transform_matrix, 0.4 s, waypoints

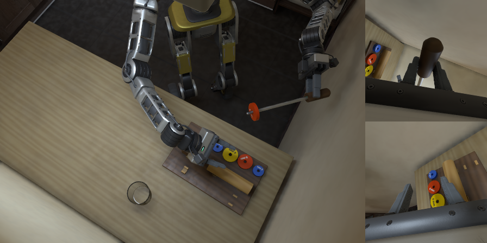R 658 -121 167, 41 75 -52, 63 -65 -43, 59. L 560 191 262, 93 -34 -14, 17 7 98, 30. Base. Camera 859 -290 1139, -35 6 -94, 26 97 -4
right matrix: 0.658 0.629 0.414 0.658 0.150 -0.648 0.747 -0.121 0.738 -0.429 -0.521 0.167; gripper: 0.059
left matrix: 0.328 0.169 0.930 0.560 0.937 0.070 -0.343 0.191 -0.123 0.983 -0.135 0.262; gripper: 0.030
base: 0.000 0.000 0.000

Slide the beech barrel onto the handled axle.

right matrix: 0.584 0.665 0.465 0.699 0.459 -0.744 0.486 -0.123 0.669 -0.070 -0.740 0.083
left matrix: 0.328 0.167 0.930 0.559 0.936 0.073 -0.344 0.191 -0.125 0.983 -0.133 0.263; gripper: 0.000
